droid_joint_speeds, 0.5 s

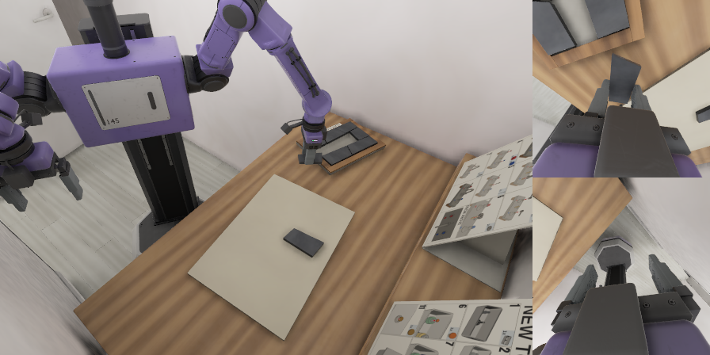R joints 159 26 37 105 -8 -90 68, 446 -155 1073, 0 0 -100, 0 -100 0, 94. L joints 149 9 -53 126 48 -39 3, 272 515 858, 1 -1 -100, 98 -21 1, 41. Torso joints 686. Base. Camera 953 143 1564, -65 21 -73, 30 95 2

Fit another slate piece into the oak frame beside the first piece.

[0.00, 0.00, 0.00, 0.00, 0.00, 0.00, 0.00, 0.00, -0.13, 0.42, -0.29, -0.38, 0.10, -0.14, 0.35, 0.67, 0.000, 0.000, 0.000, 0.000]
